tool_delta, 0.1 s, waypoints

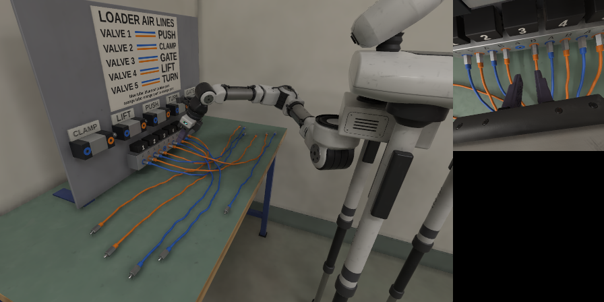R -179 387 901, -47 87 15, 30 0 95, 22. Base. Camera 503, 1 44 90, 100 -2 0

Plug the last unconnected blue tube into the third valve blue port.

R459472469513500477500 B500500500
